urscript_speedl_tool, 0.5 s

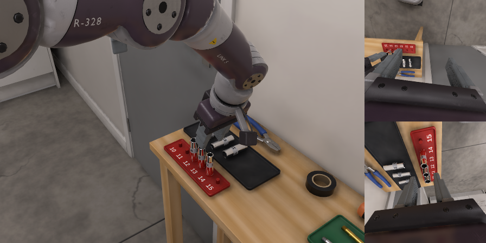R 45 491 601, -21 93 31, -83 0 -55, 36. L -156 304 707, 0 100 0, -43 0 90, 94. Camera 607, -2 60 80, 100 3 0

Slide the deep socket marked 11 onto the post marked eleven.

speedl(in_tool([0.003, 0.001, 0.011, 0.00, 0.00, 0.00]), a=5) # right
rq_move(156) # right
speedl(in_tool([0.000, 0.000, 0.000, 0.00, 0.00, 0.00]), a=5) # left
rq_move(0) # left
